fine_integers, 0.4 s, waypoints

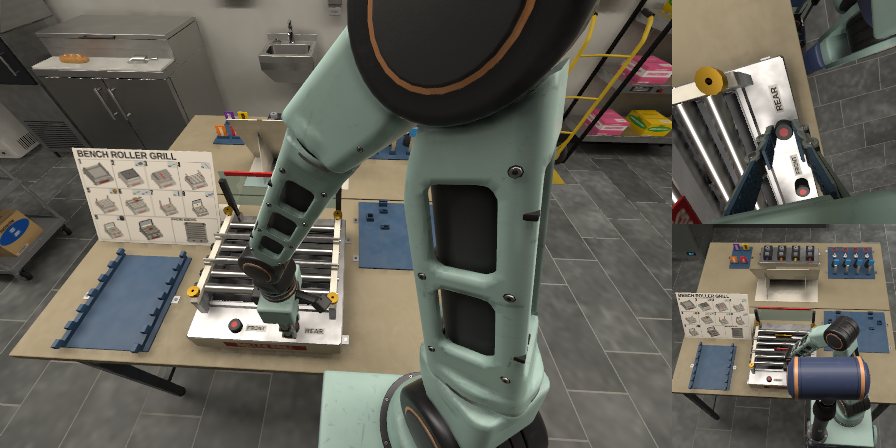R 213 252 104, -1 0 -100, -100 0 1, 29. Base. Head 3 50. Camera -3 139 717, 64 3 -76, 5 -100 0
21258,25160,10353,22145,-22217,-81,2887,0,0,0,522,8689

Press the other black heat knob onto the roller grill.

21260,25185,9386,22161,-22221,-72,1903,5,-2,0,530,8686
